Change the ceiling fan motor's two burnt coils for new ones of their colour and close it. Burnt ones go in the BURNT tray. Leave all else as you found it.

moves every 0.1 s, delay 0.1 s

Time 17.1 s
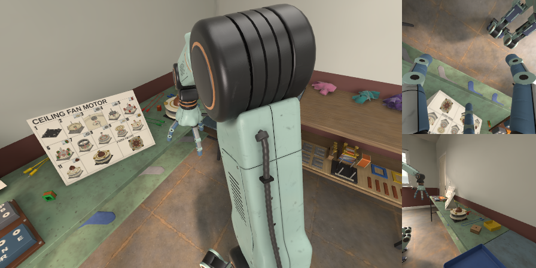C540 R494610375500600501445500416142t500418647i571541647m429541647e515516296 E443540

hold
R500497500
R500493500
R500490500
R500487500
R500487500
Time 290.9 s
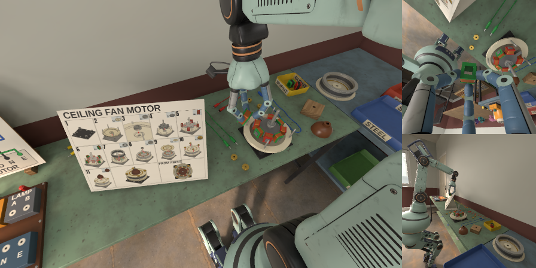C555 R537587329519596478584495554027t500476647i517512646m483509646e547505259 E475555

R524527544498515494500
R524527544498514494500
R525527545498514494500
R525527545498514494500
R524527544498514493500
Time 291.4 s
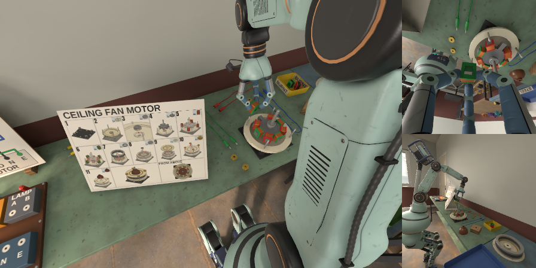C555 R551601352521592466595489529027t500476647i517512646m483509646e543514288 E475555

R523528542498514493500
R522528539498513493500
R519528532498510494500
R514528522499507496500
R509526512500504497500
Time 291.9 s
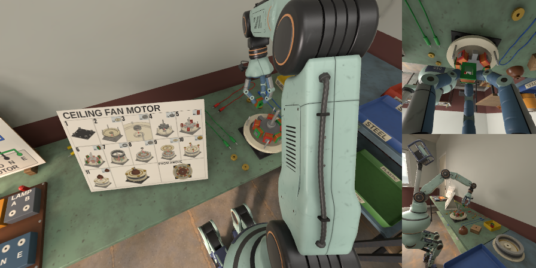C555 R563616371521588457598480507027t500476647i517512646m483509646e547532314 E475555

R505522504
R502516500
R501509499
R500504500
hold
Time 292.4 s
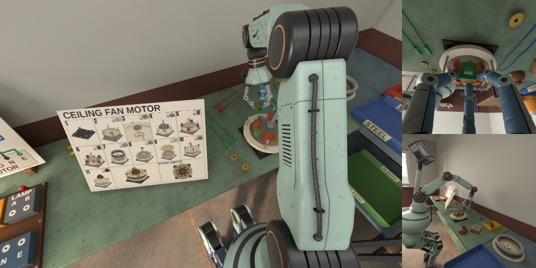C555 R565625373522587456597478505027t500476647i517512646m483509646e548537319 E475555

hold
hold
R500500500
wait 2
R500504500500501501500
R501508500499501502500
R502513501499500503500
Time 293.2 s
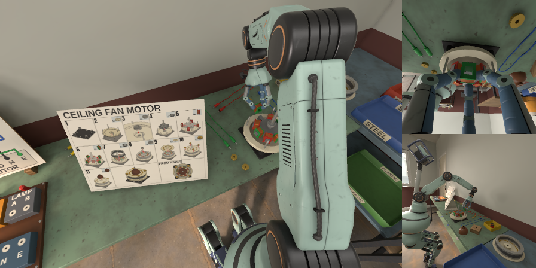C555 R565626373521587456598479504027t500476647i517512646m483509646e548538320 E475555

R503517501499500503500
R502517500499500503500
R502514498
R502509496
R503505494
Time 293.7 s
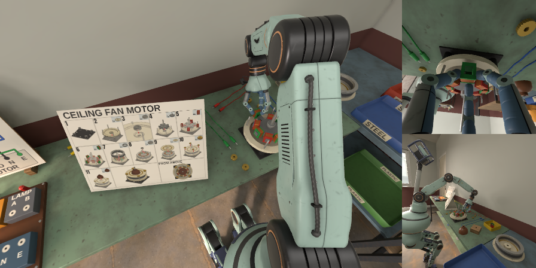C555 R566634373517588455598483504027t500476647i517512646m483509646e550541323 E475555

R504502492
R504500492
R504499491
R504499491
R504500492
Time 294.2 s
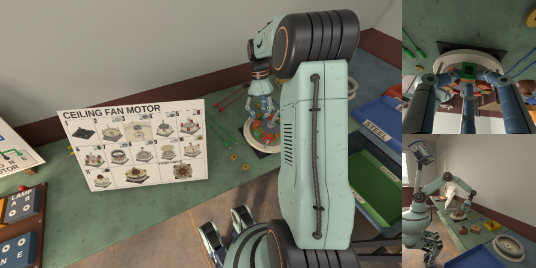C555 R568635368517588455598483504027t500476647i517512646m483509646e550539321 E475555

R504500492
R503499494
R502500496
hold
hold
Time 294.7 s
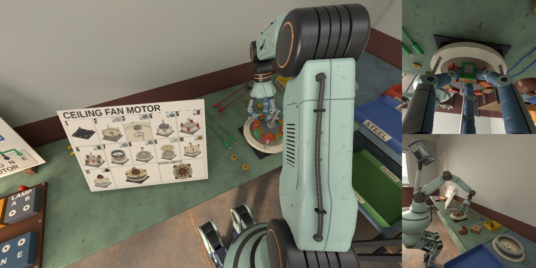C555 R570635365517588455598483504027t500475647i518511646m483509646e551536318 E475555

hold
hold
R500500500
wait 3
Rt500496500i508505500
Rt500495500i512507499
Rt500494500i515509499
Rt500497500i508504500
Rt500501500i498499501
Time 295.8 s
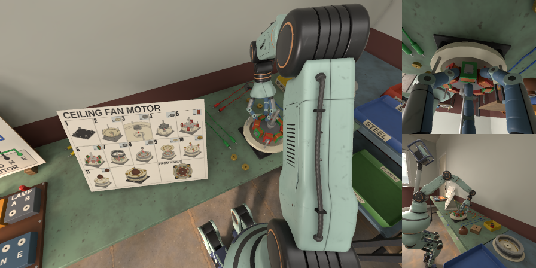C555 R570635365517588455598483504040t500470647i529518645m483509646e551536319 E475555

Rt500503500i493496501
Rt500503500i493496501
hold
Rt500501500i498498500
hold
hold
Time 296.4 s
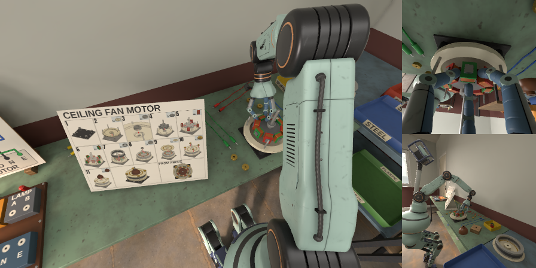C555 R570635365517588455598483504033t500473647i523514647m483509646e551536319 E475555

R500498500
R500496500
R500493501
R499489501
R499485502
R498483504
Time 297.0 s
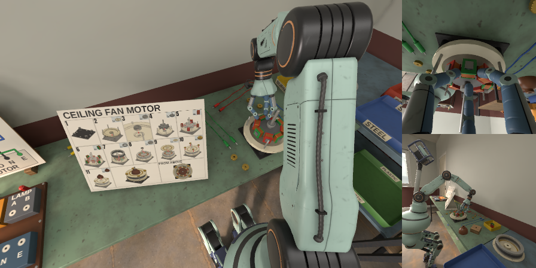C555 R570632365517588455598483504033t500473647i523513647m483509646e551535318 E475555

R497483505
R497483506
R498487505
R499491503
hold
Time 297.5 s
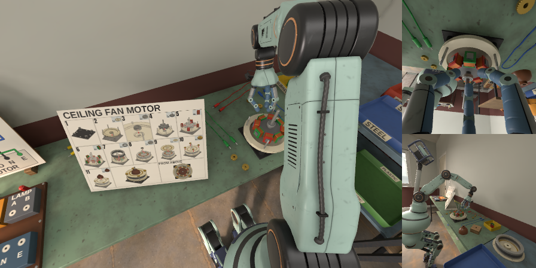C555 R569623368517588455598483504033t500473647i523513647m483509646e550534316 E475555

hold
R500500500
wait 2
R498495504
R496489508
R494482511502500501500
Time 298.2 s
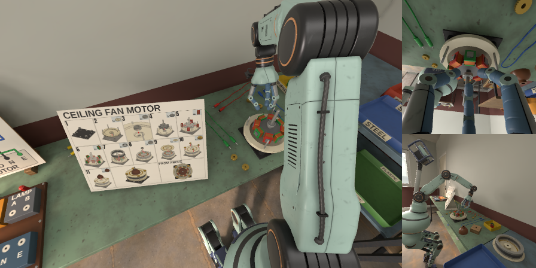C555 R568621369517588455598483504033t500473647i523513647m483509646e550534317 E475555

R494478513504500502500
R495480512509500504500
R496485508513500505500
R498491503517500507500
R500496499520500508500
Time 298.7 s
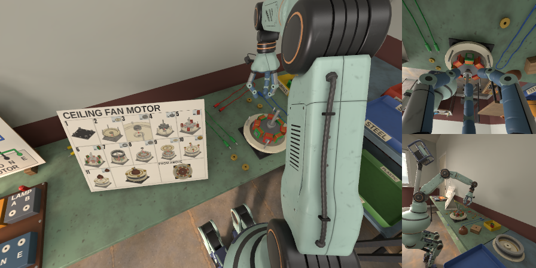C555 R566612375513592464599487503033t500473647i523513647m483509646e550530312 E475555

R501499498519500508500
R500500498516500507500
R500500499512501505500
R501500499508501503500
hold
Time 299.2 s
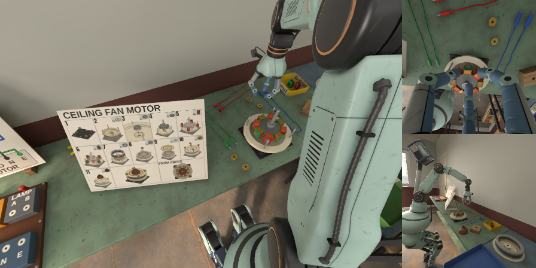C555 R565611376501600497600499500033t500473647i523513647m483509646e550518297 E475555

hold
hold
B500499500
B500496500
B500492500
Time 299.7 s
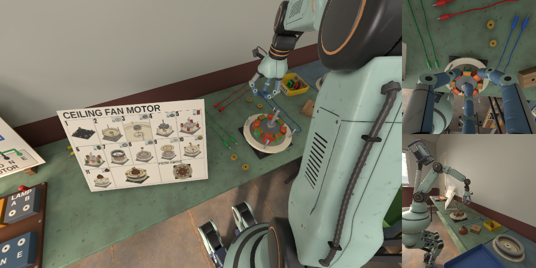C555 R565610376500600500600500500033t500473647i523513647m483509646e551517295 E475555

B500488500
B500484500
B500480500
B500477500
B500474500
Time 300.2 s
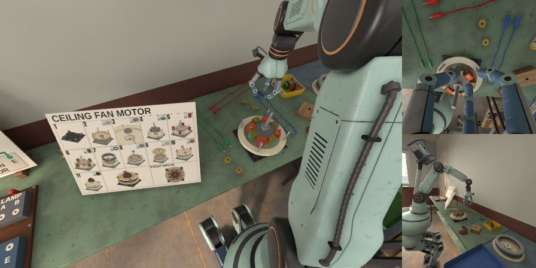C555 R565610376500600500600500500033t500473647i523513647m483509646e549517295 E475555

B499471500
B499469500
B500466500
B500464500
R500500501 B500463500
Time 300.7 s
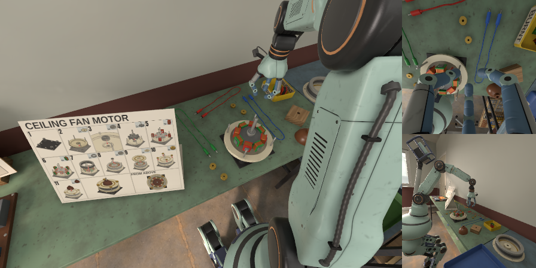C555 R565610376500600500600500500033t500473647i523513647m483509646e549517295 E475555

B500463500
B500463500
B499463500
B499463500
B500464501
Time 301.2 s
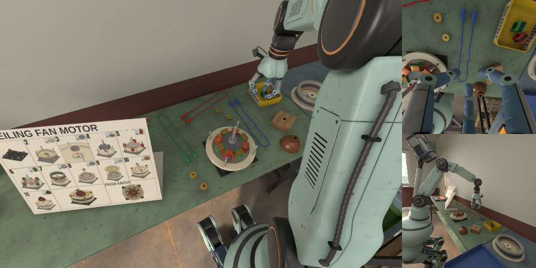C555 R565610376500600500600500500033t500473647i523513647m483509646e549517294 E475555

B500465501
B500467500
B500470500
B500473500
B500475500
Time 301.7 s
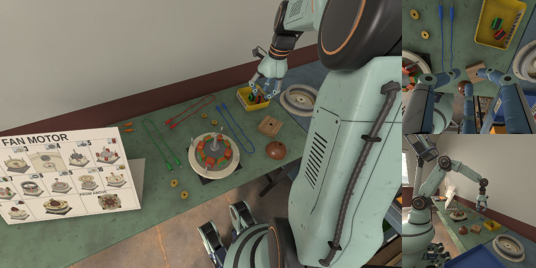C555 R565610376500600500600500500033t500473647i523513647m483509646e549517295 E475555

B499479500
B499482500
B500486500
B500490500
B500495500
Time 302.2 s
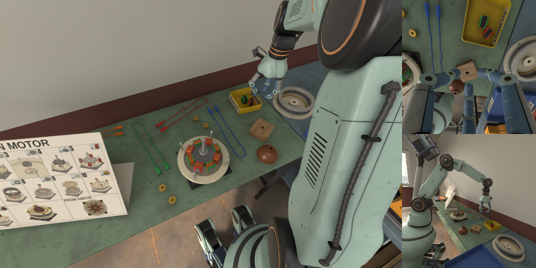C555 R565610376500600500600500500033t500473647i523513647m483509646e550517295 E475555

hold
hold
hold
hold
R505501502m495503500
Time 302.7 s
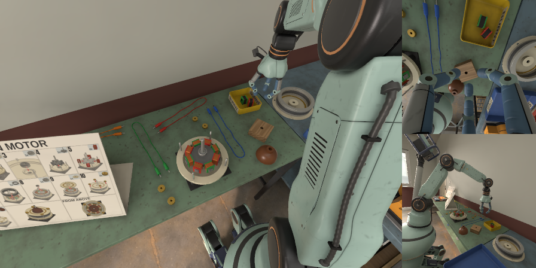C555 R565610376500600500600500500033t500473647i523513647m483509646e551517295 E475555

R510503505t500488500i511506500m483510500
R519506509500501500500t500476500i521512500m473516500
R527508513500502500500t500466500i530517500m467519500
R534510517500502500500t500462500i534520500m465520500
R540512520500502500500t500462497i535520497m465520497
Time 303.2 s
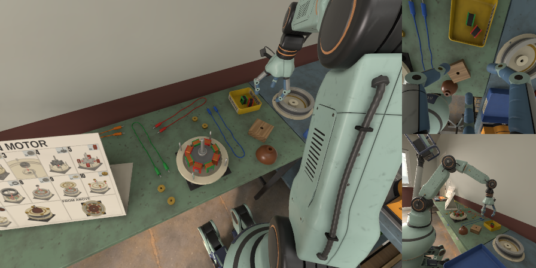C555 R575613380499600500600501498090t500446648i546526647m455526647e554520300 E475555

R543513521500503500500t500463489i534520488m465520488
R544513520501503500500t500477490i523514488m476514488
R544513520501502499500t500485491
R543512521500502499500
R542513521500503500500
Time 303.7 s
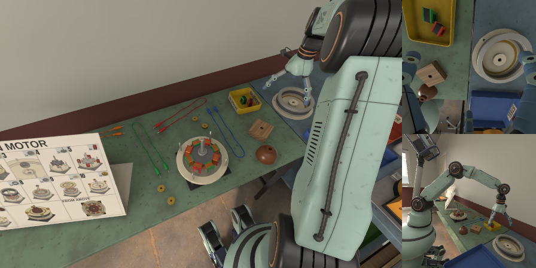C555 R599620391499600500600501493142t500403637i584549637m416548637e566531313 E475555

R541513520501503500500
R537511518501502499500
R530509515t500501500
R521506511501501500500
R513504506
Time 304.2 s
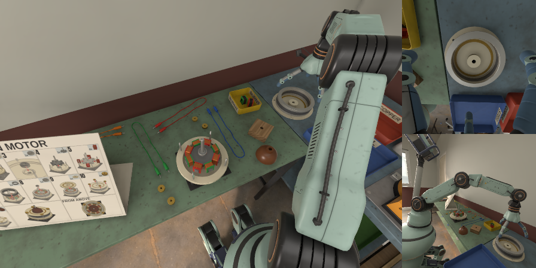C555 R619626400499600500599501490142t500401636i585549636m415549636e579549323 E475555

R506502502500501500500
R502500501
hold
hold
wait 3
R500503500
